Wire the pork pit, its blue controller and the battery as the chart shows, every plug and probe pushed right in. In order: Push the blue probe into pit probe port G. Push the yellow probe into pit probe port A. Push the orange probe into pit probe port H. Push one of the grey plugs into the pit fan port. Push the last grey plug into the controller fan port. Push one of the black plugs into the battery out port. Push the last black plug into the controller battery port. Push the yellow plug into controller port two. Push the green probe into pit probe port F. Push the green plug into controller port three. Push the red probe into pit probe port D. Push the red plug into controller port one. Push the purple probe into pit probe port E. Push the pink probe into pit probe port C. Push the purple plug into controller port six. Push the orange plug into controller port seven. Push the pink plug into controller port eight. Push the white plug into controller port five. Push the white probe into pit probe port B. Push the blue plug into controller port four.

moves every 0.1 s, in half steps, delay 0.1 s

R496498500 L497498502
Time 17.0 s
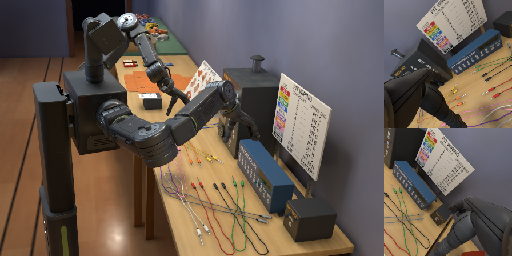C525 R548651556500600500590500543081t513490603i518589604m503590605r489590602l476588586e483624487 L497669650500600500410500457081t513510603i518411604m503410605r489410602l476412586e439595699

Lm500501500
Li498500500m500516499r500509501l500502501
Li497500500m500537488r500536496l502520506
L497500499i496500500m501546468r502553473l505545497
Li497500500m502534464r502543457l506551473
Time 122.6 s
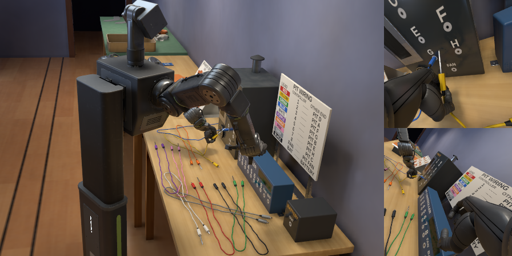C525 R568689593513594532535466587013t514522591i514558591m506537562r491534556l482533550e525596528 L539739710514599490430502428000t514466590i517459591m506463556r491465550l482466545e463652728

L501572495509518515500m500500498r500499498l501499498e518550468
L499552498505510509500m500499498
L496534500r500499498l500499499
L496520500
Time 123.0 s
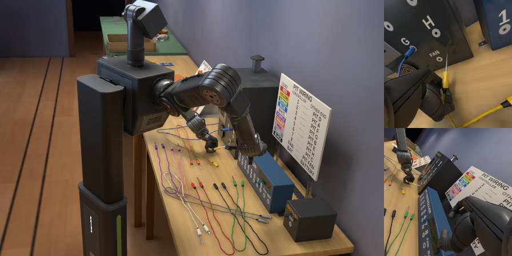C525 R568689593513594532535466587013t514522591i514558591m506537562r491534556l482533550e525596528 L539749709506600493425499434000t514466590i517459591m506462553r492464548l482465543e466658723

hold
hold
hold
hold
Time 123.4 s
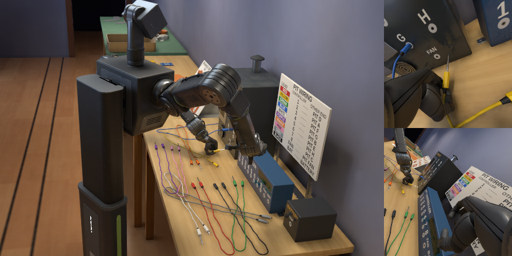C525 R568689593513594532535466587013t514522591i514558591m506537562r491534556l482533550e525596528 L539751709506600493425500434000t514466590i517459591m506462553r492464547l482465543e465660723

hold
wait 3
Lt502490494i502509492m500500501r500500501l500501501
Lt499505500i499491499m499501505r500500503l500502502
Lt498519501i497478500m499501507r500501505l501503505
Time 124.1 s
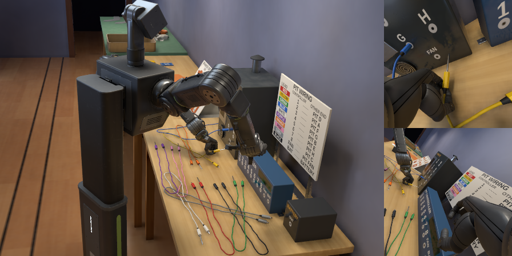C525 R568689593513594532535466587013t514522591i514558591m506537562r491534556l482533550e525596528 L539751709506600493425500434000t514466589i516458590m506463555r492464548l482466544e465660723

Lt499524501i497475501m500500505r500502507l501501505
Lt499520500i497481501m500500502l500500504
Lt500509499m500500503
Ll500500501
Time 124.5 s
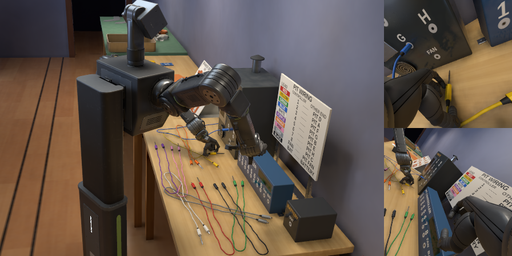C525 R568689593513594532535466587013t514522591i514558591m506537562r491534556l482533550e525596528 L539751709506600493425500434030t513490591i513432592m505463560r492466555l482467549e465660723

Lt500501500i500498500
Lt501506505i500493506
Lt500508508i500493508
hold
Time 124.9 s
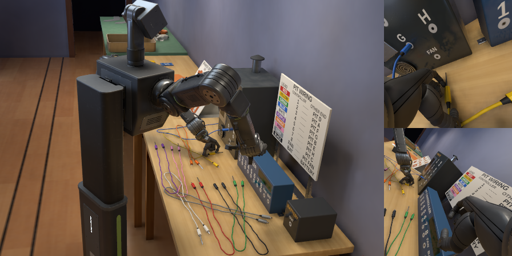C525 R568689593513594532535466587013t514522591i514558591m506537562r491534556l482533550e525596528 L539750710506600493425500434036t513494595i513428596m505463562r492466555l482467550e465659723

Li500494504
Lt499505502
Lt499506501i500495501
Li500494501
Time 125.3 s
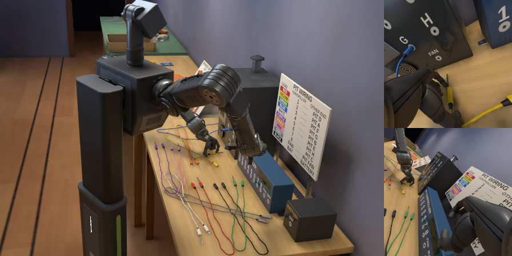C525 R568689593513594532535466587013t514522591i514558591m506537562r491534556l482533550e525597528 L540749710506600493425500434037t513495598i513426600m505463562r492466555l482467550e465659723

Lt498507501i500494500
hold
Lt498507501i499494500
Lt498507500
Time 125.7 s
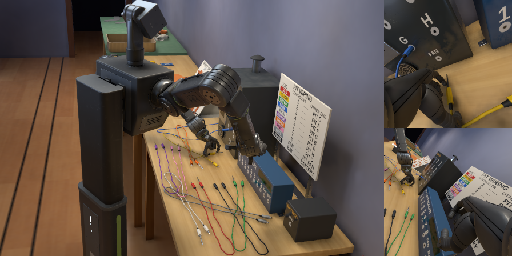C525 R568689593513594532535466587013t514522591i514558591m506537562r491534556l482533550e525597528 L540749710506600493425500434041t513496599i513421600m505463562r492466555l482467550e466659723

Lt498507500i499499500
Lt499507500
Lt499507500i500500499
Li500501500
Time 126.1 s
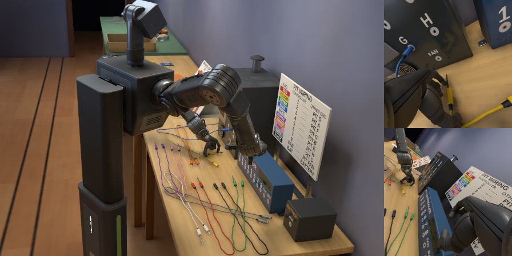C525 R568689593513594532535466587013t514522591i514558591m506537562r491534556l482533550e525596528 L540749710506600493425500434043t512498599i512420600m505463562r492466555l482467550e466659723

Li500502500
L493510497502502499500t499506500i500502500
Li500503500
hold
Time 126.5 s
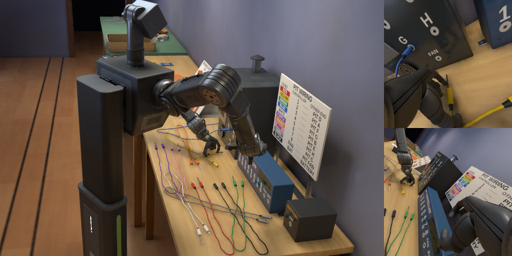C525 R568689593513594532535466587013t514522591i514558591m506537562r491534556l482533550e525596528 L540749710506600493424499435043t513498598i512422599m505463562r492466555l482467550e466658723

Lt499505500
Li500502500
hold
L492506498i500502500
L491502501t498504500i500502500
L485484509
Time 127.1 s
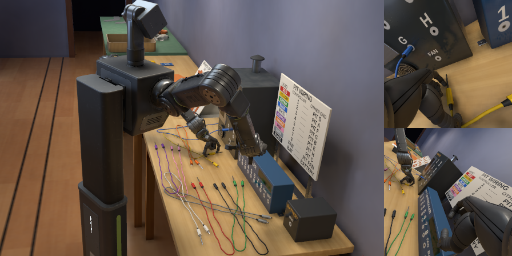C525 R568689593513594532535466587013t514522591i514558591m506537562r491534556l482533550e525596528 L539749710505600493424499435043t513499598i512424599m505463562r492466555l482467550e465658724

L477462521
L475448524t500499500i500499500
L477448523t501497500
L482464516t501497500
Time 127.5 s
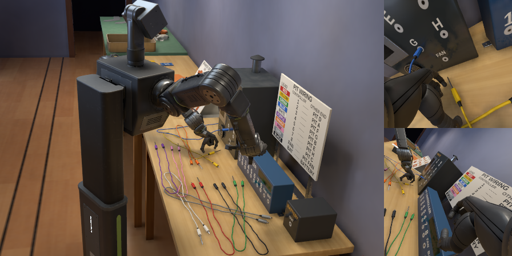C525 R568689593513594532535466587013t514522591i514558591m506537562r491534556l482533550e525596528 L536743713506600493424500435044t512500598i512424599m505463562r492466555l482467550e461654728

Lt501498500
hold
hold
hold
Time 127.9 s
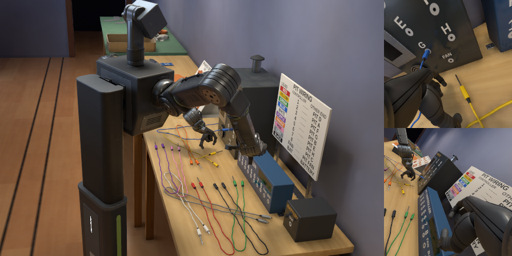C525 R569689593513594532535466587013t514522591i514558591m506537562r491534556l482533550e525596528 L535740714506600493424500435042t513498598i512424599m505463562r492466555l482467550e460652730

hold
L495492503498504497500
L490484503492512491500
L477472509486522481500e445484533
L463462513478530471500
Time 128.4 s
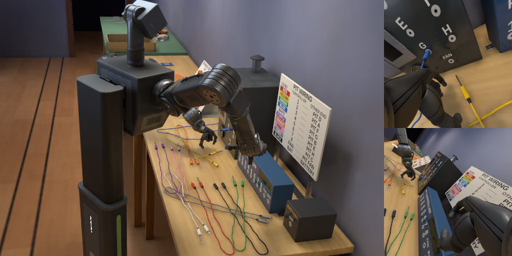C525 R569689593513594532535466587013t514522591i514558591m506537562r491534556l482533550e525596528 L535739714508599491422501437042t513498598i512424599m505463562r492466555l482467550e456651732

L439460519474536462500
L417460522475542459500t500498498i500503497
L394470522480546459500t500495494i500505494
L378478523489548462500t500493493i500507493
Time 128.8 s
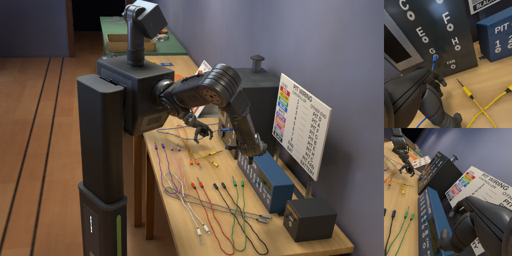C525 R568689593513594532535466587013t514522591i514558591m506537562r491534556l482533550e525596528 L526732717524594475412511454039t513497597i513426597m505463562r492466555l482467550e433652739

L365490521497550469500t501489494i501510495
L360498520504550476500t501489497i501511498
L358506516511550484500t501491499i501505500
L360510512516550488500t500497500i500505500
